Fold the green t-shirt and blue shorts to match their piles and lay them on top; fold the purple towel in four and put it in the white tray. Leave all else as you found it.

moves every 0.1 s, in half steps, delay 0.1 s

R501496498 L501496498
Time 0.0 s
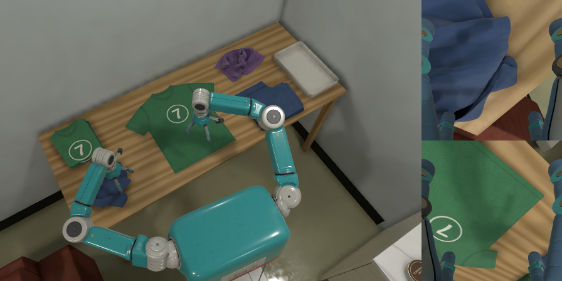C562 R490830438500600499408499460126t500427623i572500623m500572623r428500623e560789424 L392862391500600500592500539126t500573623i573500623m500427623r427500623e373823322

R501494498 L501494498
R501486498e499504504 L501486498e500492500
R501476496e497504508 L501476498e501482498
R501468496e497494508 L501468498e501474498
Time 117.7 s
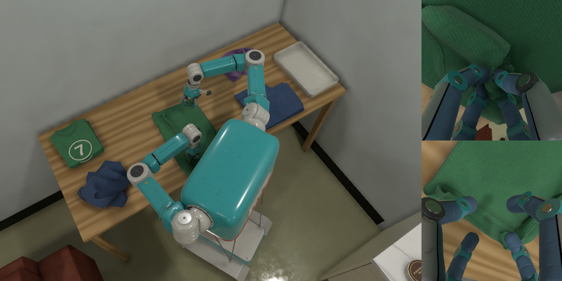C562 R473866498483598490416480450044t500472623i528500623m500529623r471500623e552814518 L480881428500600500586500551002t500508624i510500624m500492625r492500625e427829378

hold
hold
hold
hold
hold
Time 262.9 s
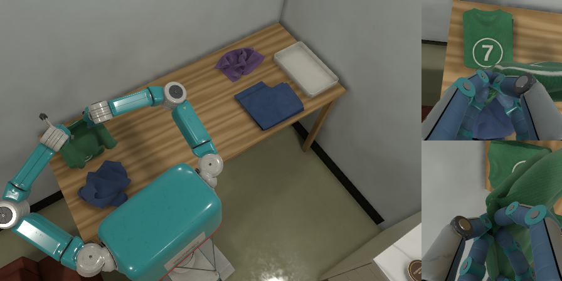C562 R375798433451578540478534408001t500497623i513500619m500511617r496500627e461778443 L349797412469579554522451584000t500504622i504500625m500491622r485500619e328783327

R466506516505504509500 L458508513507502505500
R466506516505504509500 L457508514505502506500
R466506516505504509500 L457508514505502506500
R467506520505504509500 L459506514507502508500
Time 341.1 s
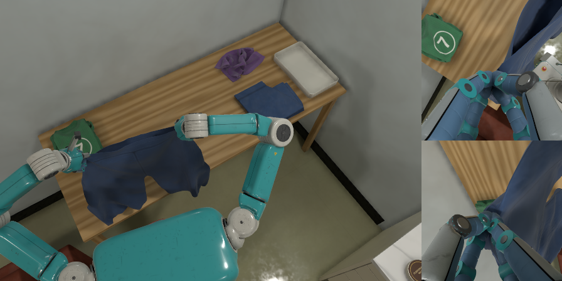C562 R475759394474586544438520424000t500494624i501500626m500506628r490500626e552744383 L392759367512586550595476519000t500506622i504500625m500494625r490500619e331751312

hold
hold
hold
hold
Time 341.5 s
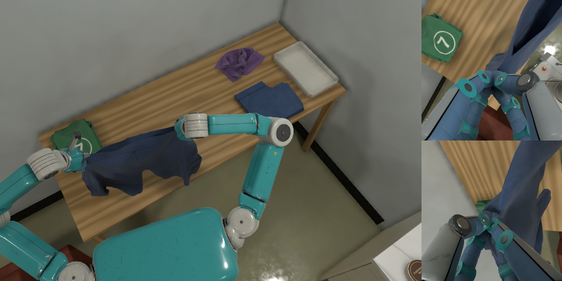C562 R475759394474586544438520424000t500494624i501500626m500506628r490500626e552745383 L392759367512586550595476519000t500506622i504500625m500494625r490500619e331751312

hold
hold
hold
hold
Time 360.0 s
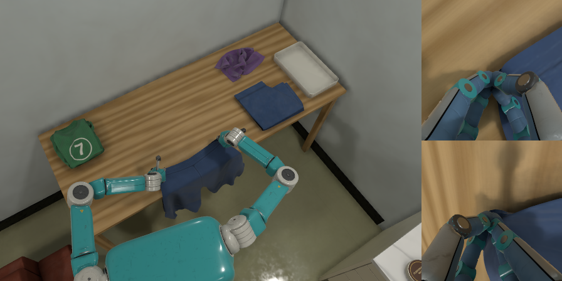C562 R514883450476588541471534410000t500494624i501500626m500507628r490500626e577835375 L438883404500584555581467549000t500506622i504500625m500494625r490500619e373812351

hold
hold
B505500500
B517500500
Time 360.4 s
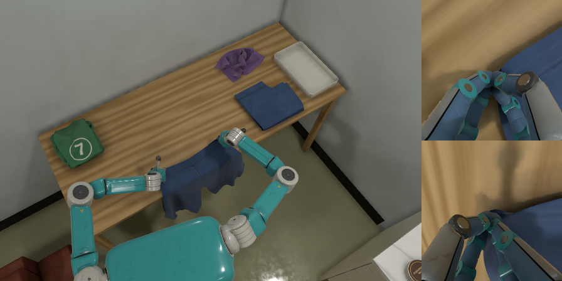C562 R514883450476588541471534410000t500494624i501500626m500507628r490500626e577835375 L438883404500584555581467549000t500506622i504500625m500494625r490500619e373812351

B532500500
B544500500
B552500500
B556500500
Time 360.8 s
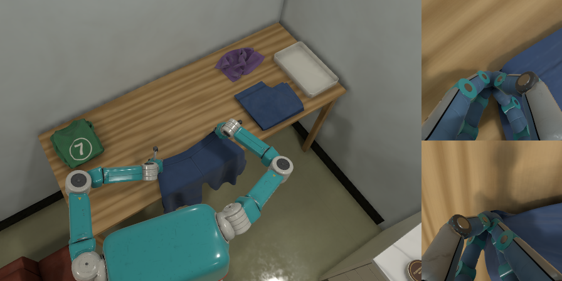C562 R510883464476588541471534410000t500494624i501500626m500507628r490500626e573835387 L433883419500584555581467549000t500506622i504500625m500494625r490500619e369812363

B554500499
B548500499
B538500500
B524500500
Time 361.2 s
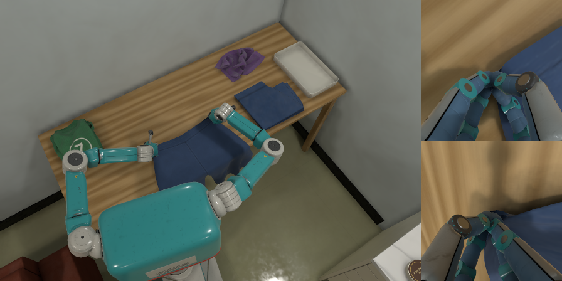C562 R503883485476588541471534410000t500494624i501500626m500507628r490500626e566835408 L426883440501584555581467549000t500506622i504500625m500494625r490500619e362812385

hold
hold
hold
hold
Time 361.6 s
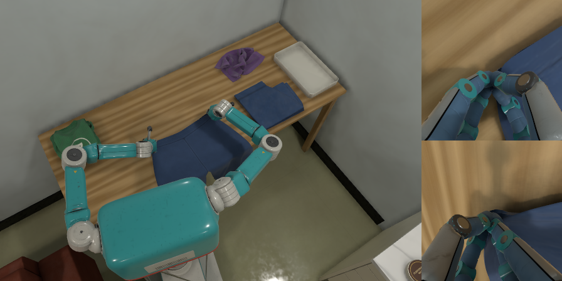C562 R502883488476588541471534411000t500494624i501500626m500507628r490500626e564835414 L425883443501584555581467549000t500506622i504500625m500494625r490500619e360812390

hold
hold
hold
hold
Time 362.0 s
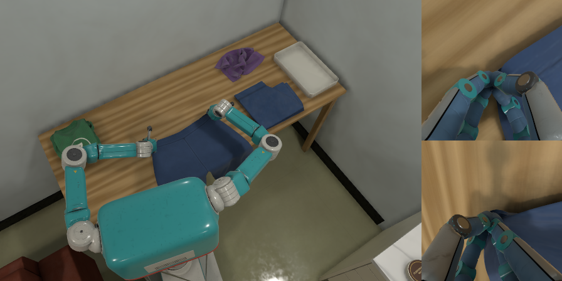C562 R502883489476588541471534411000t500494624i501500626m500507628r490500626e564835414 L425883443501584555581467549000t500506622i504500625m500494625r490500619e360812390

hold
L501496498
hold
hold
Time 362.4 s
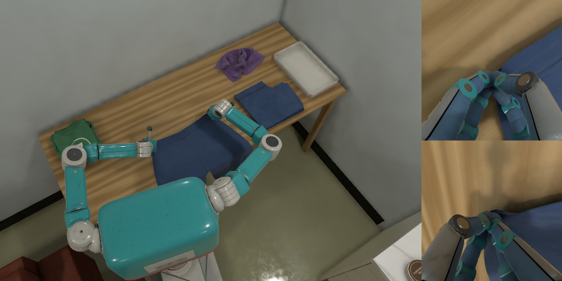C562 R502883489476588541471534411000t500494624i501500626m500507628r490500626e564835414 L425883443501584555581467549000t500506622i504500625m500494625r490500619e360812390

hold
hold
hold
R499498502 L497496503
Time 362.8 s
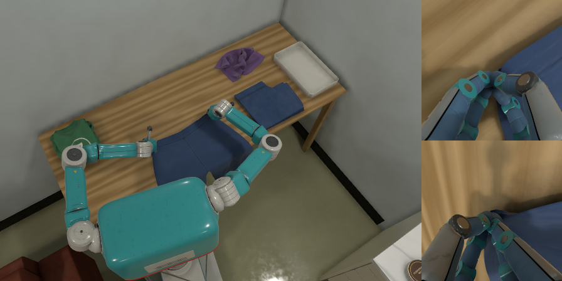C562 R502883489476588541471534411000t500494624i501500626m500507628r490500626e564835414 L425883443501584555581467549000t500506622i504500625m500494625r490500619e360812390

R495498506503500499500 L495498506502500501500
R490496513504500500500 L491498511504500502500
R488496517506502501500 L488498517506500501500
R486498522509502500500 L485498524506498501500
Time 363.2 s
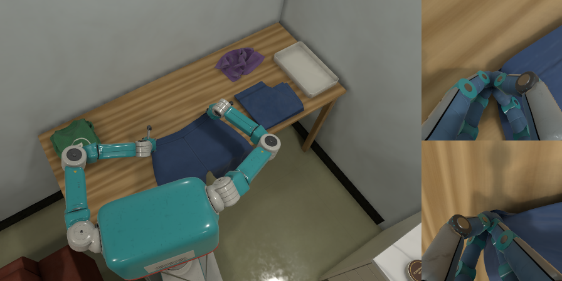C562 R500883491476587543471536411000t500494624i501500626m500507628r490500626e563836415 L423883445500583556581467548000t500506622i504500625m500494625r490500619e360812390

R483500528510502498500 L481498529506498501500
R479498532510502498500 L480498530508500501500
R478500534512502499500 L476500533510500502500
R478498534512500499500 L478498534510500502500r535500466
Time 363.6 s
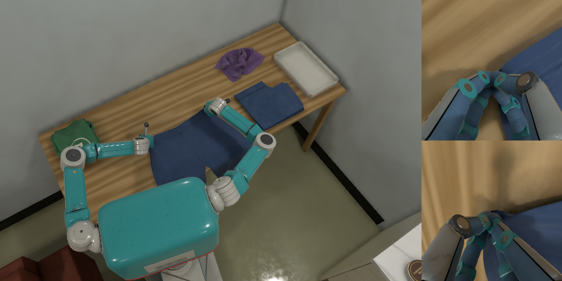C562 R496883497478584549470542414000t500494624i501500626m500507628r490500626e558838418 L419883452499580561581465547000t500506622i504500625m500494625r490500619e359813390

R478498534512500499500 L478498534510498502500
R478498534512502499500 L478498534510498502500
R478500534512502499500 L478500534508500501500
R478498534512502499500 L478500534508500501500
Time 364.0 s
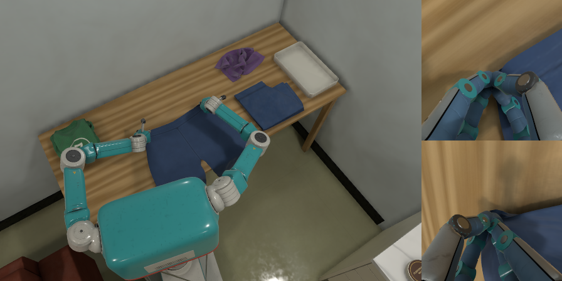C562 R492883505479580556470549418000t500494624i501500626m500507628r490500626e552840421 L415883460498575566581463545000t500506622i504500625m500494625r490500619e358815390

R478498534512502499500 L479498532510498502500
R478498534512502499500 L479498532510498502500
R479498532513502499500 L478500534510500502500
R479498532513502499500 L478500534510500502500
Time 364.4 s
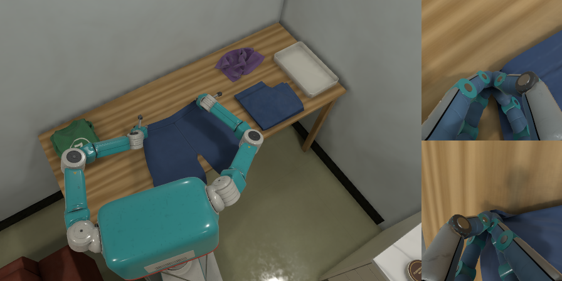C562 R487884513480575563469556423000t500494624i501500626m500507628r490500626e545842424 L410883467496571571581461543000t500506622i504500625m500494625r490500619e358817390

R478500534512502499500 L479498532510500502500e507506503
R479498532510502498500 L480498530508500501500
R481498529510502498500 L481496529508498501500
R485498524509502500500 L483498523505498502500
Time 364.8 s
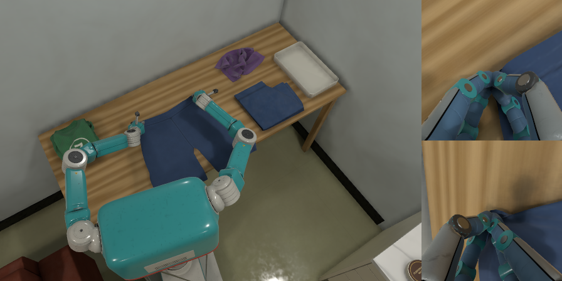C562 R483884520482570569469562428000t500494624i501500626m500507628r490500626e538843427 L406884475496566575582459541000t500506622i504500625m500494625r490500619e359819390

R487498518506500501500 L487498518505500502500
R492498514506500501500 L492498514
R494496508 L494498508504500500500
R498496504
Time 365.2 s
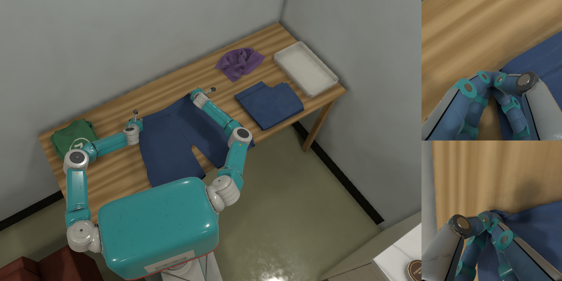C562 R480884525482567572468565431000t500494624i501500626m500507628r490500626e533844428 L403884479495563577582459540000t500506622i504500625m500494625r490500619e359820390

hold
L500496500
hold
hold
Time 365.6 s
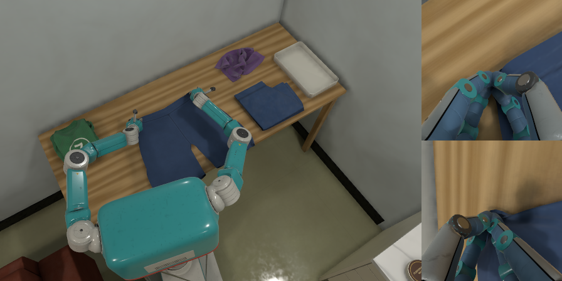C562 R480884525482567572468566431000t500494624i501500626m500507628r490500626e532844429 L403884479495562578582458539000t500506622i504500625m500494625r490500619e359821390

hold
hold
R502496501
hold
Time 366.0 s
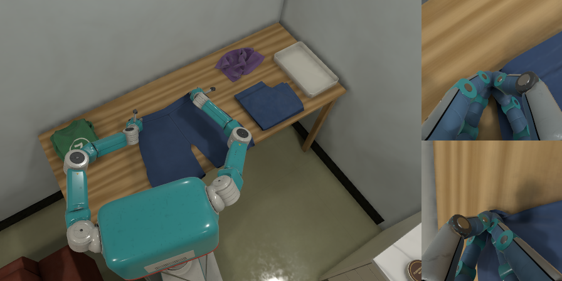C562 R480884525482567572468566431000t500494624i501500626m500507628r490500626e532844429 L403884479495563578582458539000t500506622i504500625m500494625r490500619e359821390

hold
hold
hold
hold
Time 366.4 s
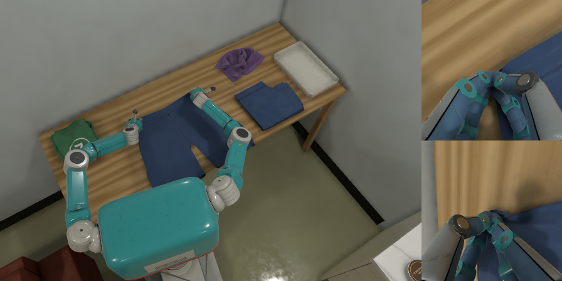C562 R480884525482567572468566431000t500494624i501500626m500507628r490500626e532844429 L403884479495563578582458539000t500506622i504500625m500494625r490500619e359821390

R498498504499500497500 L497498503496500500500
R494500508 L492500507490500498500
R492502514495502498500 L490500513486500498500
R490504517493502497500 L488502517482500496500
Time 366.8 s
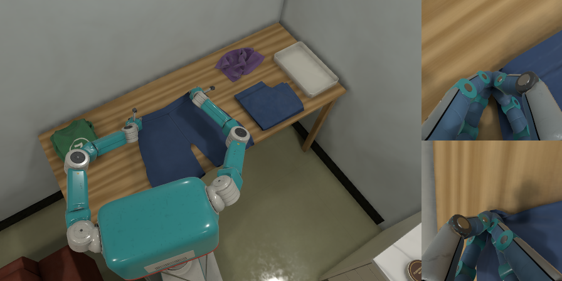C562 R479885527483568571469565431000t500494624i501500626m500507628r490500626e530843429 L402885481495566575582459541000t500506622i504500625m500494625r490500619e360821390

R487502520494500495500 L488500521480502495500
R487502520494500495500 L488500521480502495500
R487502520493502497500 L487500520480502495500
R489502519495502498500 L487504518480502495500
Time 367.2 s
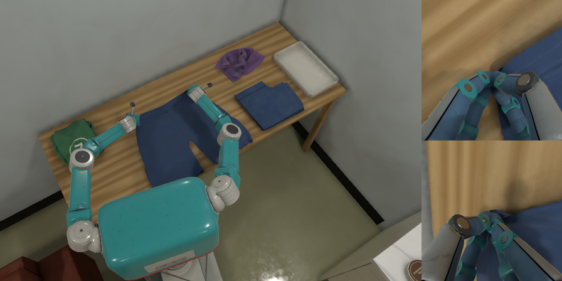C562 R476886531486573567470562427000t500494624i501500626m500507628r490500626e520841432 L400886485498577564581463546000t500506622i504500625m500494625r490500619e365821391

R492502514497500497500 L489502515484500497500
R494500508497500497500 L494502508487500499500
R496498505 L497500503
hold
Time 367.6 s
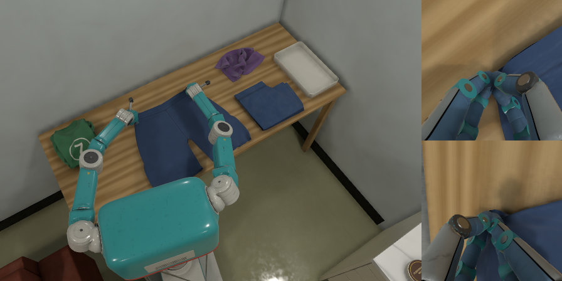C562 R475887534488575565471560425000t500494624i501500626m500507628r490500626e510838433 L398887488500583555580467550000t500506622i503500625m500494625r490500619e373825392

L498496499500500500500
hold
hold
Rt500534469i452500444m500447444r547500446
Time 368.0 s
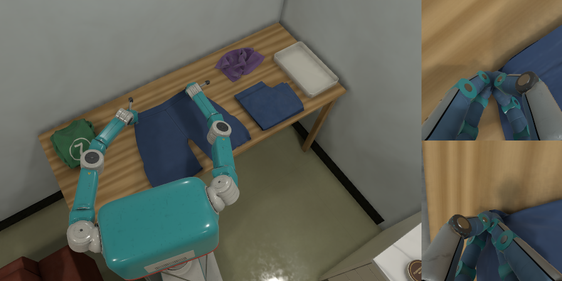C562 R474887534488575565471560426000t500494624i501500626m500507628r490500626e509837433 L398887488500584555580467550000t500506622i503500625m500494625r490500619e374825392

Rt500524480i462500464m500456461r538500463
Rt500501494i484500485m500477482r513500487
Rt500483499i510500495m500504493r488500496
Rt500481500i528500498m500523496r485500497
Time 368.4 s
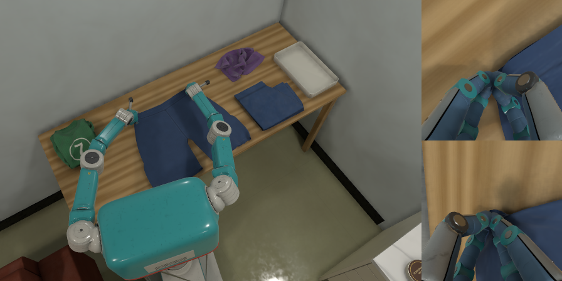C562 R474887534488575565471560426002t500492622i501500625m500507627r488500624e509837433 L398887488500584555580467550000t500506622i503500625m500494625r490500619e374825392

Rt500482501i529500497m500523494r484500499
Rt500493501i520500501m500515499r490500501
Ri506500501m500506500r497500501
L501496498
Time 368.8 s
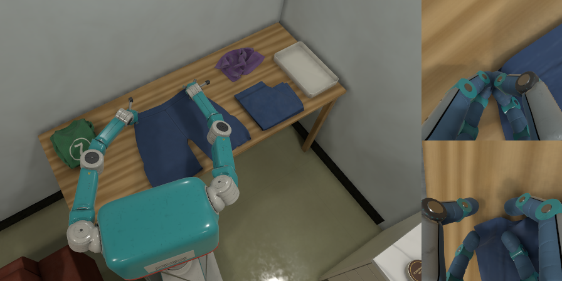C562 R475887535488575565471560426037t500474623i527500622m500524621r474500623e509837433 L397887488500584555580467550000t500506622i503500625m500494625r490500619e374825392

Rt500501500i498500501m500502502
Rr501500500
Rm500503502
hold
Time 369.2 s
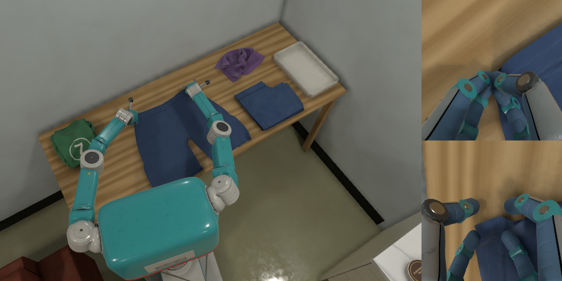C562 R475887534488575565471560426036t500475623i525500623m500524622r475500623e509837433 L398887488500584555580467550000t500506622i503500625m500494625r490500619e374825392

R501498498
hold
hold
Rm500504502
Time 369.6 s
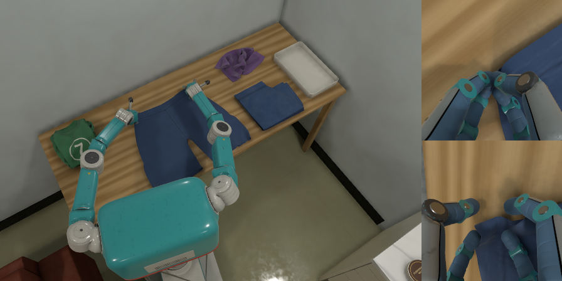C562 R475887534488575565471560426036t500475623i525500623m500524623r475500623e509837433 L398887488500584555580467550000t500506622i503500625m500494625r490500619e374825392

hold
hold
R503492499m500505501
R504486502
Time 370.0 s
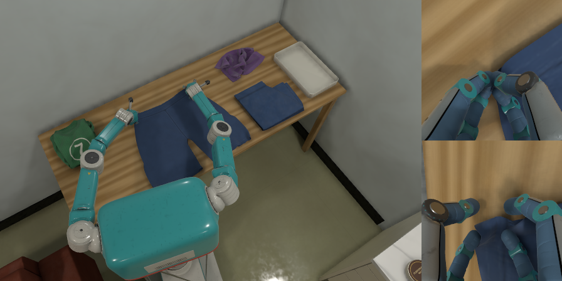C562 R475887534488575565471560426036t500475623i525500623m500524623r475500623e509837433 L398887488500584555580467550000t500506622i503500625m500494625r490500619e374825392

R507476503502500501500
R509466504
R512462503501500503500m500498500
R508460501m500497499
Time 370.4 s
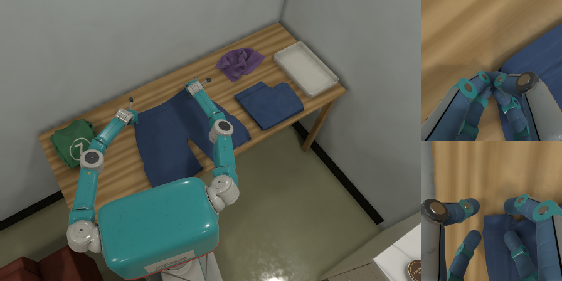C562 R476882535488574566471561426040t500475623i525500623m500528624r475500623e511836434 L398887488500584555580467550000t500506622i503500625m500494625r490500619e374825392

R508460497
R510460493497500501500
R515464487495498502500
R514464482495498502500
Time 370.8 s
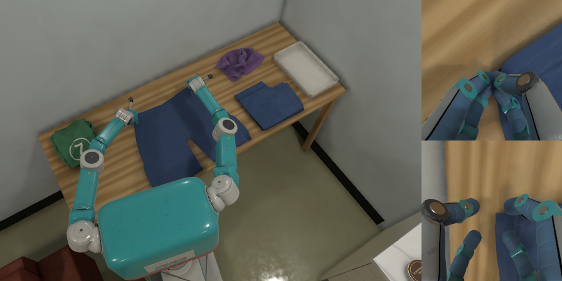C562 R478874535486575565470559425037t500475623i525500623m500525623r475500623e515833435 L398887488500584555580467550000t500506622i503500625m500494625r490500619e374825392

R516466479496500500500
R514470478496500500500
R512476483
R508484488497500501500
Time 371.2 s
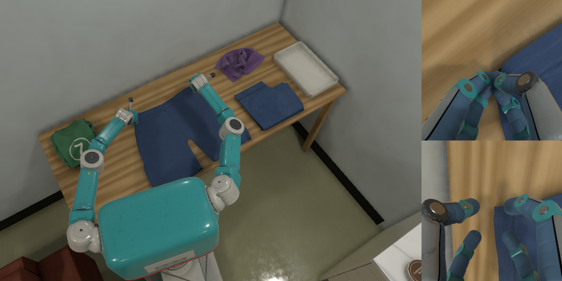C562 R481868530486577562471556423037t500475623i525500623m500525623r475500623e523831434 L398887488500584555580467550000t500506622i503500625m500494625r490500619e374825392

R503490493
hold
hold
hold
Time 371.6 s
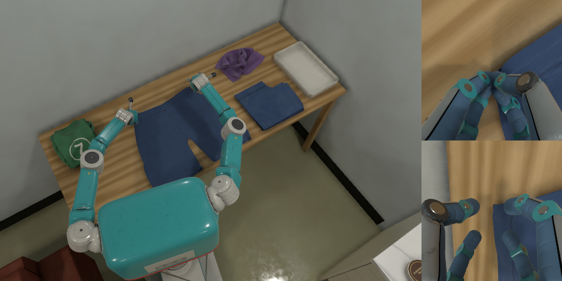C562 R482867529485578561470556422037t500475623i525500623m500525623r475500623e525831434 L398887488500584555580467550000t500506622i503500625m500494625r490500619e374825392

R500496489498498499500t500496500i504500500m500503500r496500500
R498492479
R497490472496500500500t500497500r497500500
R496488465494500499500
